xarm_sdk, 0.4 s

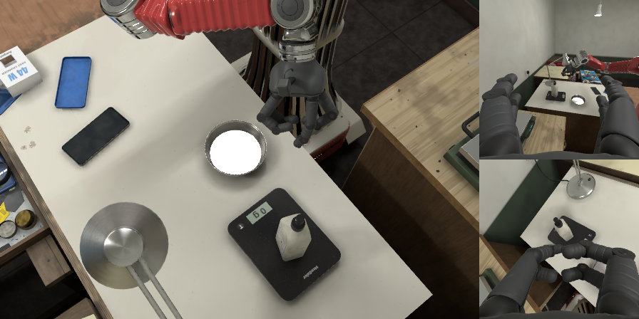R 486 -464 313, 54 -31 -78, -74 -61 -27, 0, tips 1 0 147, 18 12 109, -18 11 109, -18 -11 109. L 453 97 539, 15 -99 -7, -99 -15 0, 126, tips 18 74 147, 18 -74 147, -18 -74 147, -18 74 147. Camera 742 -791 1063, -34 26 -90, 59 81 1
right.set_servo_cartesian([485.5, -464.3, 312.6, -161.2, -34.4, -61.3])
right.set_gripper_position(0)
right.move_thumb(0.5, -0.1, 146.9)
right.move_index(18.4, 11.6, 108.5)
right.move_middle(-18.4, 11.2, 108.7)
right.move_ring(-18.4, -11.0, 108.6)
left.set_servo_cartesian([452.5, 96.6, 539.5, 177.0, -86.0, -78.5])
left.set_gripper_position(850)
left.move_thumb(18.4, 74.0, 146.6)
left.move_index(18.4, -74.1, 146.5)
left.move_middle(-18.4, -74.1, 146.5)
left.move_ring(-18.4, 74.1, 146.5)

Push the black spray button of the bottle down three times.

right.set_servo_cartesian([485.8, -464.5, 312.4, -161.2, -34.3, -61.3])
right.set_gripper_position(805)
right.move_thumb(16.2, -68.4, 148.8)
right.move_index(18.4, 70.4, 147.4)
right.move_middle(-18.4, 70.6, 147.6)
right.move_ring(-18.4, -70.5, 147.3)
left.set_servo_cartesian([452.7, 96.5, 539.4, 177.4, -86.0, -78.9])
